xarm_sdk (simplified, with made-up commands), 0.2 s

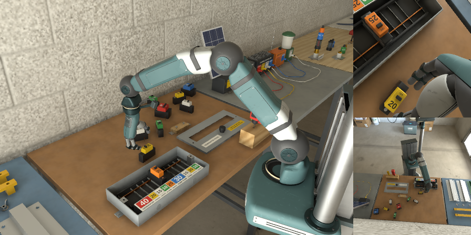R 589 -1 908, -16 -58 -80, 22 77 -60, 56, tips 15 11 125, 22 82 125, 4 83 125. Base. Camera 89 872 1588, 33 -80 -50, -92 -39 2
arm.set_servo_cartesian([589.4, -1.3, 908.1, -143.0, 0.0, 164.2])
arm.set_gripper_position(498)
arm.move_thumb(15.2, 11.1, 124.5)
arm.move_index(21.6, 82.1, 125.2)
arm.move_middle(4.3, 82.6, 125.0)
base.move(0.0, 0.0, 0.0)

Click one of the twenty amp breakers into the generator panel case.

arm.set_servo_cartesian([590.2, 0.2, 892.0, -143.0, 0.0, 164.1])
arm.move_thumb(15.4, 11.3, 124.5)
arm.move_index(21.5, 83.0, 125.1)
arm.move_middle(4.3, 82.9, 125.0)
